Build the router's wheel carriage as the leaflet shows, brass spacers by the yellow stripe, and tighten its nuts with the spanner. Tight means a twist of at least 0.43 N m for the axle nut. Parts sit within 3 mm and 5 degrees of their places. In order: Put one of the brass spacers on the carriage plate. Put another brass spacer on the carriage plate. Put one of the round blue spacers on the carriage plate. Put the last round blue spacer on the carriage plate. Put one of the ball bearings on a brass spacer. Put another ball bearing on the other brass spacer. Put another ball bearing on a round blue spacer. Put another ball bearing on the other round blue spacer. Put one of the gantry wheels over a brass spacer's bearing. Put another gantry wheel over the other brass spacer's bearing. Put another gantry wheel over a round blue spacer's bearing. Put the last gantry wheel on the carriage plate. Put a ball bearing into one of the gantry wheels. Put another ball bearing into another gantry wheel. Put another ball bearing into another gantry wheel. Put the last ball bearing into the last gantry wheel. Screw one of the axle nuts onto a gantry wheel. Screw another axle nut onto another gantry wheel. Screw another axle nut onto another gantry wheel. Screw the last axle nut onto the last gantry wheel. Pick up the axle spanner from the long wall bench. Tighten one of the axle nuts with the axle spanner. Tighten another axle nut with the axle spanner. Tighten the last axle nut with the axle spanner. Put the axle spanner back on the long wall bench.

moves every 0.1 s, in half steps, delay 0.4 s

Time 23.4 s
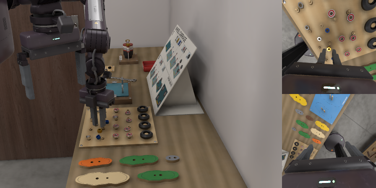C523 R452567415500600500423500436110e395486368 L460637501500600500590500455021e454531565

hold
L498498502500500500488
hold
hold
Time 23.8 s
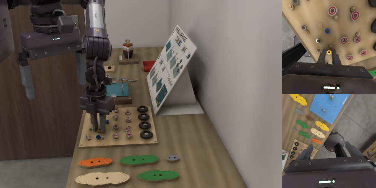C523 R452567415500600500423500436110e395486368 L460642501500600500590500455021e454534564

hold
hold
hold
hold
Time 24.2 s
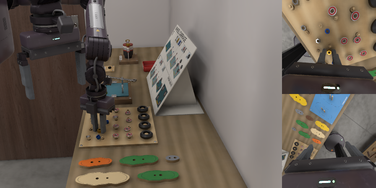C523 R452567415500600500423500436110e395486368 L460642501500600501590500455020e454535564

hold
L498474502
L498446504
L497426518e494454526
L496420534e485448541
L496432562e471458566
L496450586e457468579
